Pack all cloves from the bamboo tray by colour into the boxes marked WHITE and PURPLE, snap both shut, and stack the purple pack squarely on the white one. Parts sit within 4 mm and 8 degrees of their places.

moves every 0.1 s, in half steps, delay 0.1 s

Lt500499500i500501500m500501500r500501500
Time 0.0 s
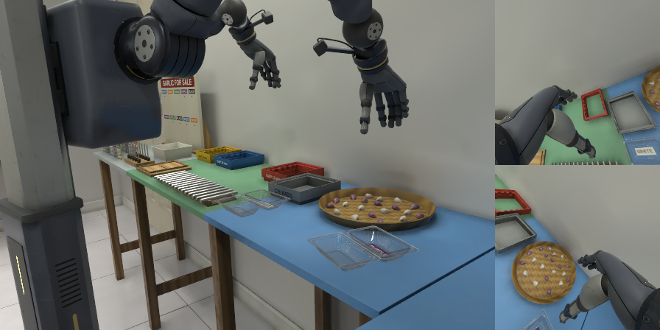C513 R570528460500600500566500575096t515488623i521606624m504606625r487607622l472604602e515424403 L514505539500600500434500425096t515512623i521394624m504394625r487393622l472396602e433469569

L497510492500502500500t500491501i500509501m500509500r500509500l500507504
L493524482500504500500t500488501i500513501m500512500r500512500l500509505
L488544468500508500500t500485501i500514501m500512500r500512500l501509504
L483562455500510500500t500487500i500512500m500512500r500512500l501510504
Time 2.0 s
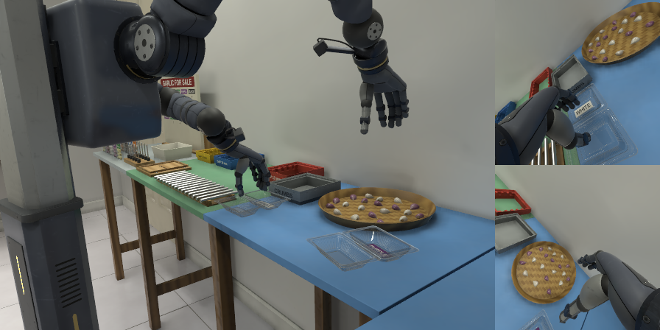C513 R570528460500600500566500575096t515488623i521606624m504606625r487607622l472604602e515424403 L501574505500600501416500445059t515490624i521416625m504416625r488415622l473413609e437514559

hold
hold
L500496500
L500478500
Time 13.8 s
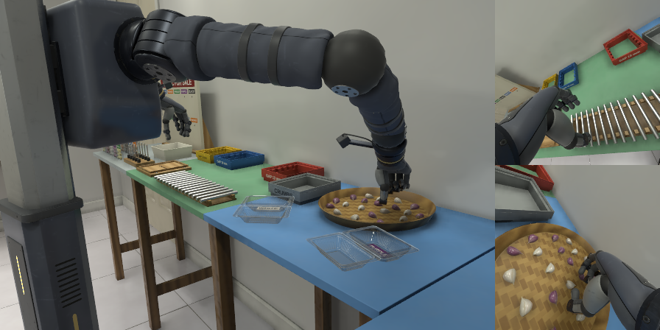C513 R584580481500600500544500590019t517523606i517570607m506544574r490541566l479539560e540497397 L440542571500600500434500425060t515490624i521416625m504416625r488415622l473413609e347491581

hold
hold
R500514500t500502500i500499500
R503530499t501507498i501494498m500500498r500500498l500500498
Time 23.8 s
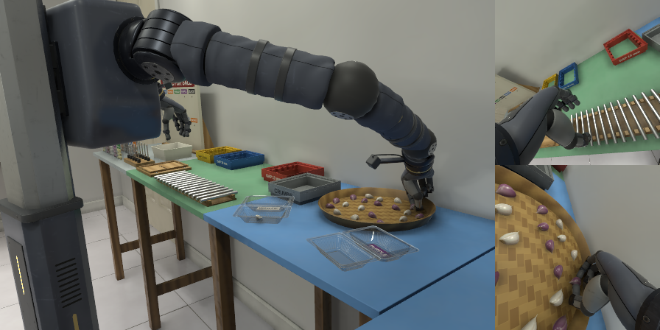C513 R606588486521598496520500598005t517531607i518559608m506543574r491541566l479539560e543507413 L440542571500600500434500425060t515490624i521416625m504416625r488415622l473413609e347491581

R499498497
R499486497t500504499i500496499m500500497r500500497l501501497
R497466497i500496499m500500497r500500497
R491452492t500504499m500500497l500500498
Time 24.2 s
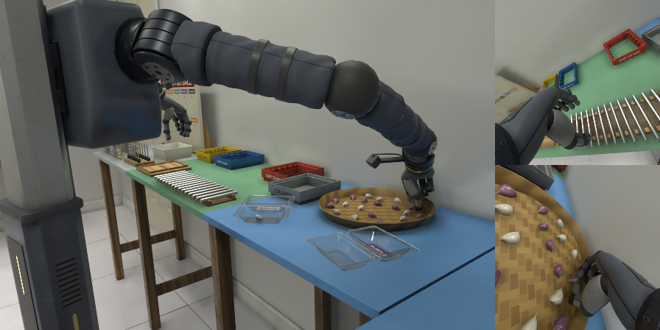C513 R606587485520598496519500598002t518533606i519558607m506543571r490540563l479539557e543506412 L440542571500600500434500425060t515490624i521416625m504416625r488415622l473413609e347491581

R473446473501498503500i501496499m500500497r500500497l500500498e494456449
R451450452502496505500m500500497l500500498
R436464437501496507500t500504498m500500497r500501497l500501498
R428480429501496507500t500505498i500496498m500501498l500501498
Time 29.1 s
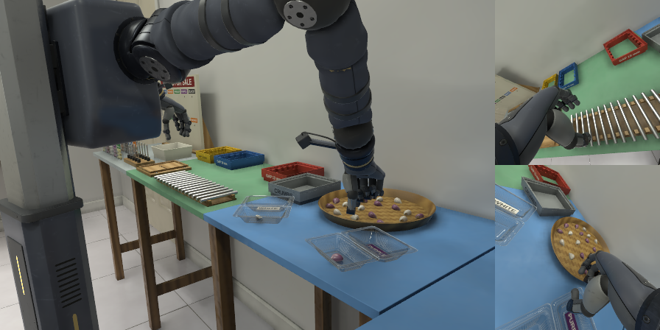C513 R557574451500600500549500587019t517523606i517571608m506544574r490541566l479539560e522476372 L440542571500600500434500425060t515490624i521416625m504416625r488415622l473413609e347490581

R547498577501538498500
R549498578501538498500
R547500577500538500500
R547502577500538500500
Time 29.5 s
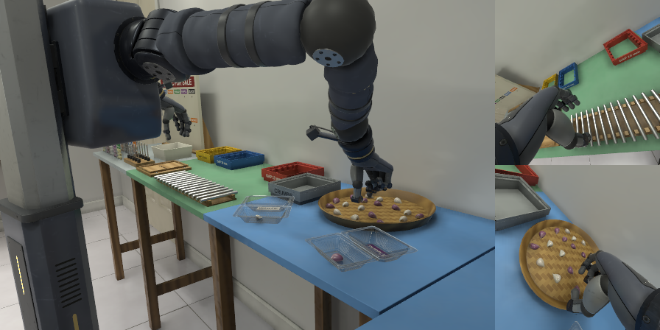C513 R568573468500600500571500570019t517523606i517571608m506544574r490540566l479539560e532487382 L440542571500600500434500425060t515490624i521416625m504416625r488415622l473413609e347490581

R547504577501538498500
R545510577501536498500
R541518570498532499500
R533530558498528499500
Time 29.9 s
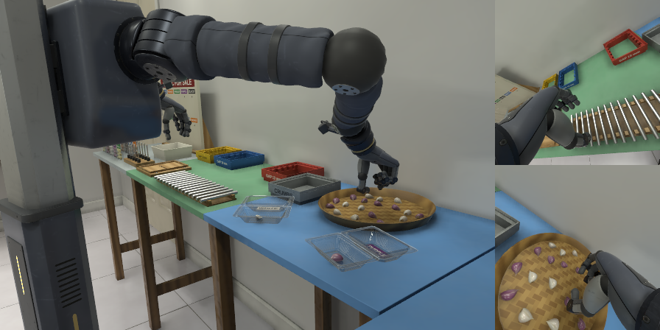C513 R578575485500600501588500547019t517523606i517571608m506544574r490540566l479539560e541497399 L440542571500600500434500425060t515490624i521416625m504416625r488415622l473413609e347490581

R525534544500522500500e514528563
R513534521e507516538
R506524507501504498500
R502514501
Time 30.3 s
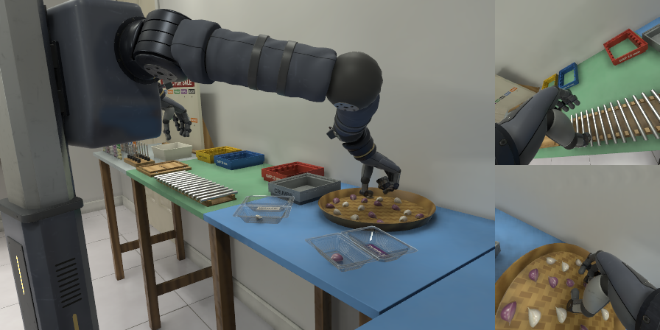C513 R584582495499600500595501533019t517523606i517571608m506544574r490540566l479539560e544504413 L440542571500600500434500425060t515490624i521416625m504416625r488415622l473413609e347490581

hold
hold
R497516501t500503500i500497500
R497528501t501505500i501495500
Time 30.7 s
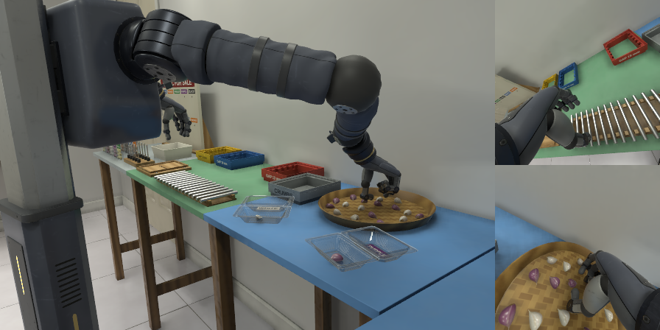C513 R584583495500600500595500532019t517523606i517571608m506544574r490540566l479539560e544505413 L440542571500600500434500425060t515490624i521416625m504416625r488415622l473413609e347490581

R497528501i501495500
R500518500t500503500i501495500
R500510500i501495500
Rt500501500i500495500
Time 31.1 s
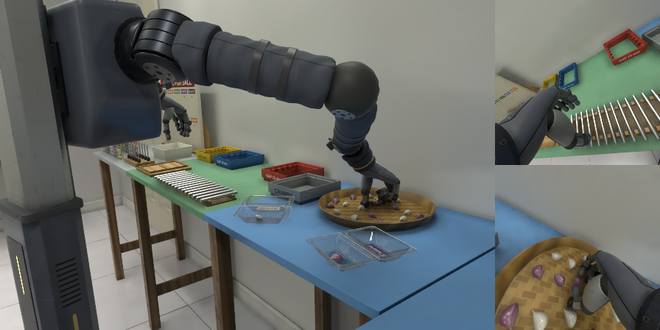C513 R584588495500600500595500532011t518528607i518565608m507544574r490540566l479539560e544507415 L440542571500600500434500425060t515490624i521416625m504416625r488415622l473413609e347490581

Rt500502500i500495500
Rt500503500i500496500
Rt500504500i500496501
Rt500499500i500500501
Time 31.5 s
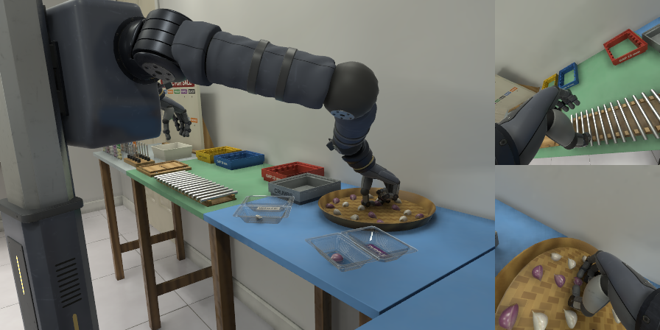C513 R584588495500600500595500532007t517530606i518560607m507544574r490540566l479539560e544507415 L440542571500600500434500425060t515490624i521416625m504416625r488415622l473413609e347490581

Rt500502499i500498499m500500499r500500499l500500499
R498504499t501503498i501497498m500500497r500500497l500500497
R498498499l501500497
R496486498t500503499i501495498m500500497r500500497
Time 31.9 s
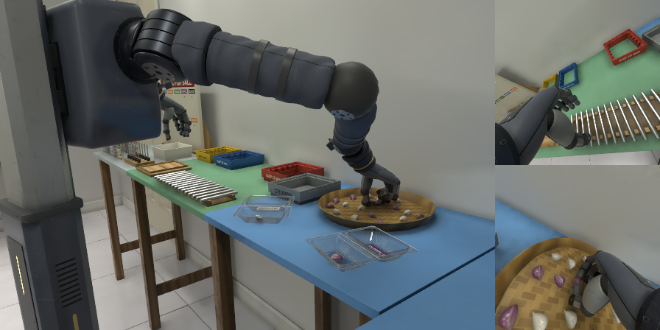C513 R584588495500600500595499532005t518532606i518559607m507544573r490540565l479539558e544507415 L440542571500600500434500425060t515490624i521416625m504416625r488415622l473413609e347490581

R497464497500498500500m500500497r500500497l501501498
R496448489500494500500t499502500m500500497l500500498
R483444464500484500500t499503499i500496498m500500497r500500497l500500498
R467450442500472500500i501495498m500500497l500500498
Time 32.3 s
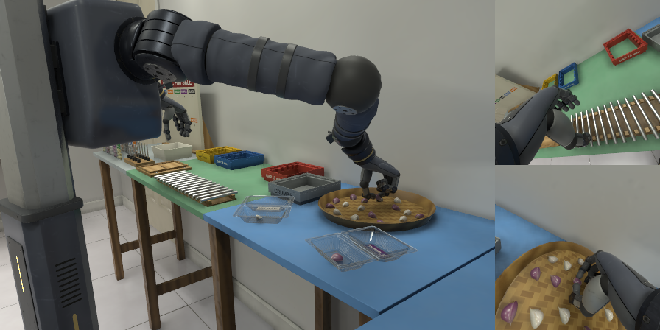C513 R583582494500600500594500534003t518533606i519558607m507544569r490540561l479540555e544504411 L440542571500600500434500425060t515490624i521416625m504416625r488415622l473413609e347490581

R460464428500466500500m500500497r500501498l500501498
R458482422499464502500m500500497r500501498
R458494422499462502500
R458498422500462500500m500501499r499501499l500501499
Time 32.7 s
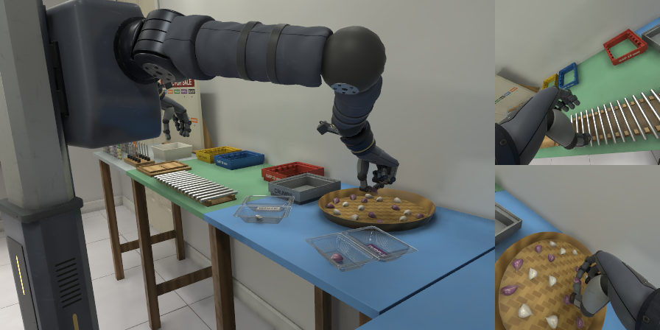C513 R575574479500600500583500555002t518534606i519558608m507544565r491541558l479540553e538494393 L440542571500600500434500425060t515490624i521416625m504416625r488415622l473413609e347490581

R458500422500464500500
R458500422499464502500
R456500422499462502500t500502500r500502499
R459502425501462503500
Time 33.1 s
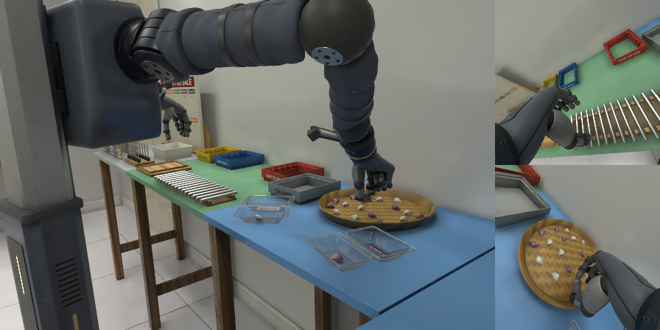C513 R565573460500600500562500579002t518534606i519558608m507545564r490541557l478541552e526481376 L440542571500600500434500425060t515490624i521416625m504416625r488415622l473413609e347490581

R467500440501470503500t500503499i500495497e467464470
R475500456500478500500e479470484
R477500464500480500500
R478502462499480502500
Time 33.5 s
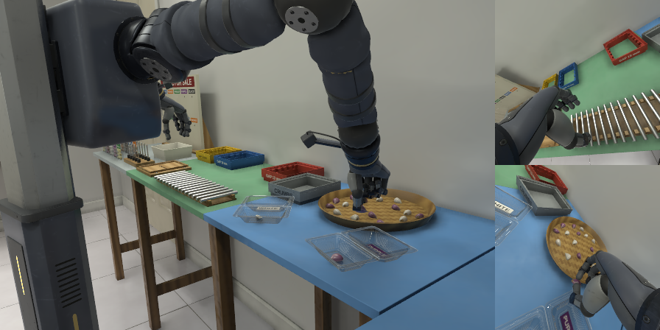C513 R559573449500600500546500589002t518533607i519556607m507545564r490543557l478541552e522475371 L440542571500600500434500425060t515490624i521416625m504416625r488415622l473413609e347490581

R481500459498482499500e476488481
R479502458498480499500e465508469
R476502459502478501500
R473506453502476501500
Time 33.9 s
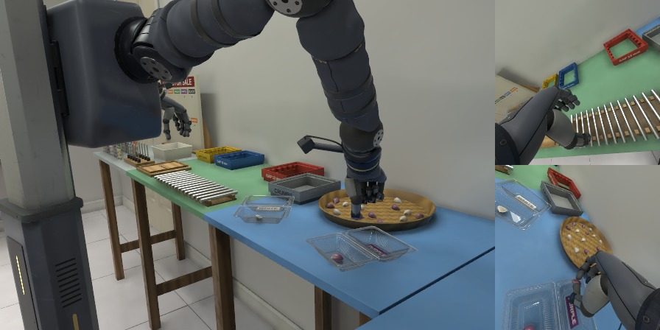C513 R554573440501600499532501595002t518533607i519556607m507545564r490543557l478541552e516472367 L440542571500600500434500425060t515490624i521416625m504416625r488415622l473413609e347490581

R467512442500470500500
R464522438500468500500
R469536447500474500500
R479544463500482500500
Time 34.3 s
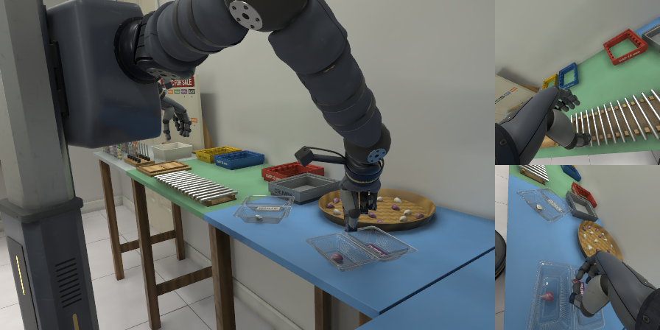C513 R547576428500600500512500599002t518533607i519556607m507545564r490543557l478541552e506477360 L440542571500600500434500425060t515490624i521416625m504416625r488415622l473413609e347490581

R492542483499490502500
R499530497
R500514500
hold
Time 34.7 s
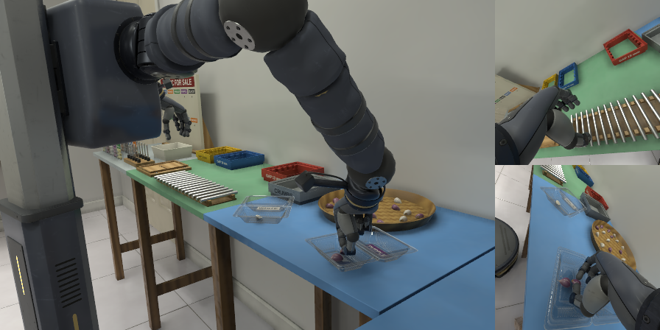C513 R544585423499600500504500600002t518533607i519556607m507545564r490543557l478541552e506481360 L440542571500600500434500425060t515490624i521416625m504416625r488415622l473413609e347490581

hold
R500500500
Rt500503499i500498499
R500498500t500501500i500499500
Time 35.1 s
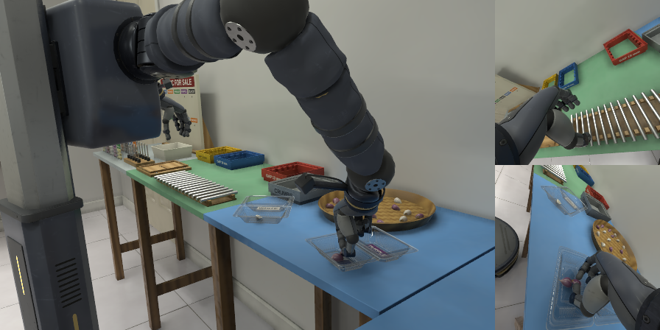C513 R544585423500600500504500600002t518533607i519556607m507545564r490543557l478541552e507482360 L440542571500600500434500425060t515490624i521416625m504416625r488415622l473413609e347490581

Rt500499500i500501500
R500496500t500497501i500503500
R502490501t500496500i499504499
R501476503t499491499i498511500m500499504r500499502l500499502
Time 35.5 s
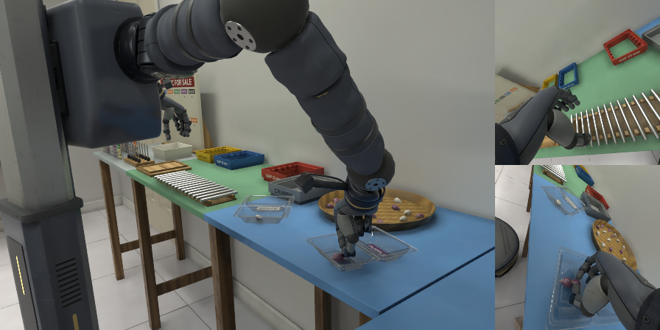C513 R544585423500600500504500600004t517532607i519558607m507545564r490543557l478541552e506481360 L440542571500600500434500425060t515490624i521416625m504416625r488415622l473413609e347490581

R506464511500506500500i498511500m500499507r500500504l500499503
R522456529500518500500m500499507r500499504
R537458545500528500500m500500506l501498503
R544472554498532499500r500500502l501498503
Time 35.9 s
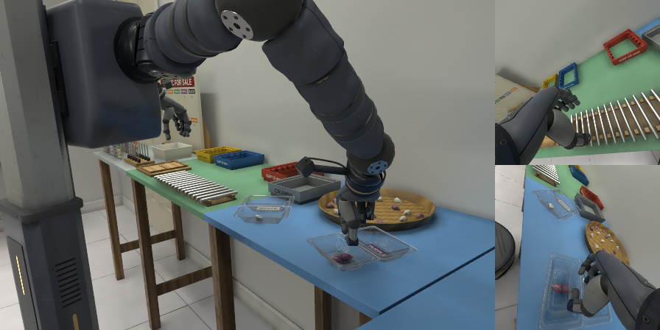C513 R547578426500600500510500599018t517524606i517569607m507544570r490542560l478540555e506478360 L440542571500600500434500425060t515490624i521416625m504416625r488415622l473413609e347490581

R543486556498534499500r500500502l501499503
R538496552500530500500r500500502
R533498545503526499500r500500502
R529498539503524499500m500500501r500500502l500500501
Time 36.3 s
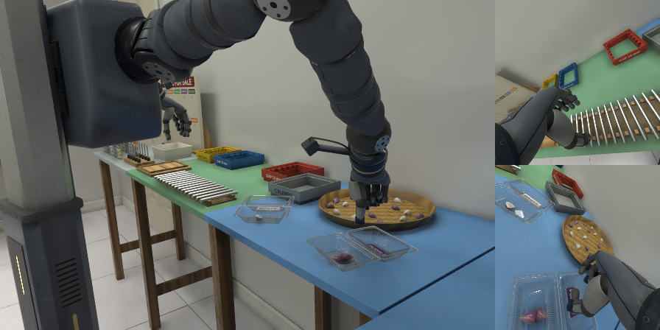C513 R556574438500600499533501594019t517523606i517570607m507544573r490542563l479539558e515473367 L440542571500600500434500425060t515490624i521416625m504416625r488415622l473413609e347490581

R525498537500522500500l500500501
R524500535500520500500r500499501
R526500531500520500500r500499501
R533498539500526500500
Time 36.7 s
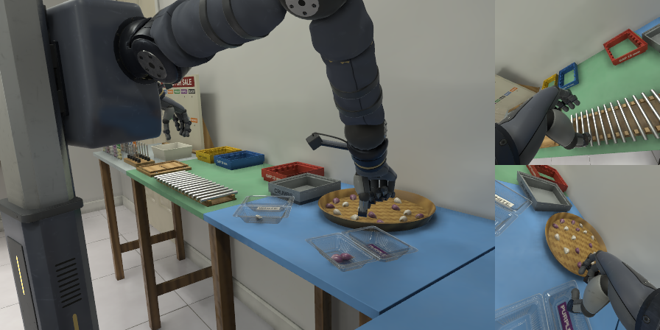C513 R562574447500600500549500587019t517523606i517570607m507544574r490541565l479539559e523474373 L440542571500600500434500425060t515490624i521416625m504416625r488415622l473413609e347490581

R541500551500532500500r500499501
R549500558501536498500
R549500558501538498500
R548498560501538498500
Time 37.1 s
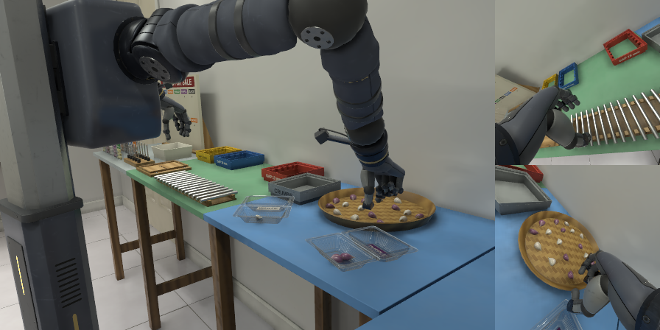C513 R570574457500600500566500575019t517523606i517570607m507544574r490540566l479539559e527482377 L440542571500600500434500425060t515490624i521416625m504416625r488415622l473413609e347490581

R546498560500536500500
R546500560500536500500
R546502560500536500500
R544508559498534499500
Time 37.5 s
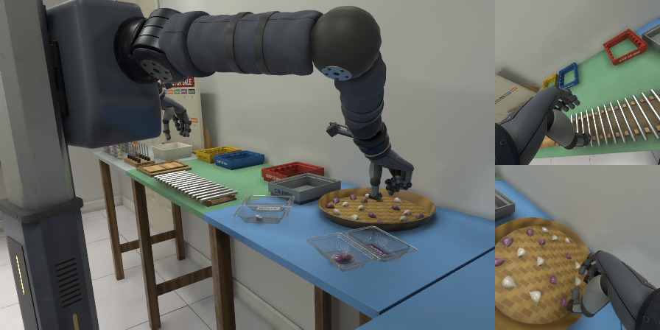C513 R582574471499600500586500551019t517523606i517570607m507544574r490540566l479539559e537494390 L440542571500600500434500425060t515490624i521416625m504416625r488415622l473413609e347490581

R543514556499534497500
R537524549501530498500
R531532540500524500500
R519534526500516500500
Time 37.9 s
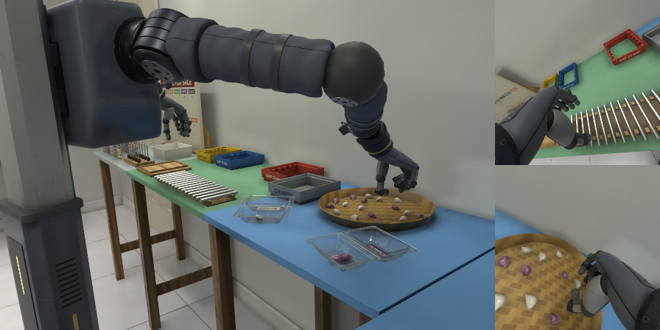C513 R590577482500600500595500531019t517523606i517570607m507544574r490540566l479539559e541502402 L440542571500600500434500425060t515490624i521416625m504416625r488415622l473413609e347490581

R509530510e506512527
R503520503
R502508501
hold
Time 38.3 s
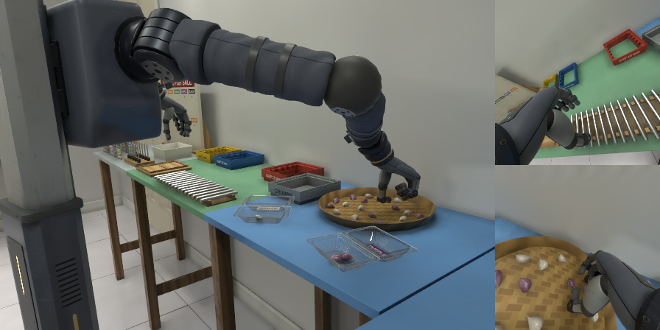C513 R593583486500600500597500524019t517523606i517570607m507544574r490540566l479539559e542505408 L440542571500600500434500425060t515490624i521416625m504416625r488415622l473413609e347490581

hold
R500514500t500501500i500499500
R498526499t501505500i501496500
R498526499
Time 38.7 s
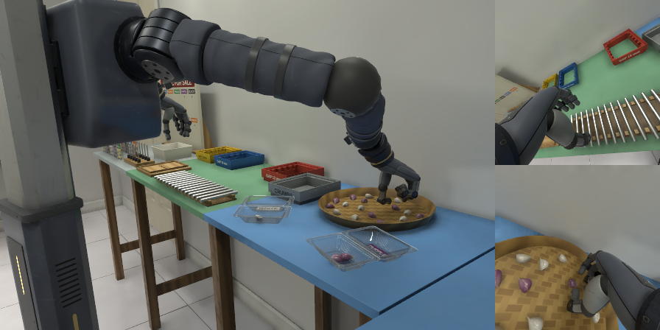C513 R593585486500600500597500524018t517524606i517570607m507544574r490540566l479539559e542506409 L440542571500600500434500425060t515490624i521416625m504416625r488415622l473413609e347490581

R499518502i500496500
Rt500502500i500496500
Ri500496501
Rt500502500i500496501
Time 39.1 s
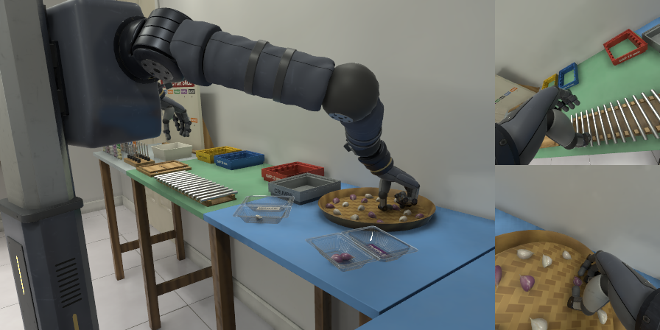C513 R593588486500600500597500524011t517528606i518565607m507544574r490540566l479539559e542508410 L440542571500600500434500425060t515490624i521416625m504416625r488415622l473413609e347490581

Rt500503500i500496500
R499504497t500504500i500496500
Ri500496500
Rt500499500i500499500
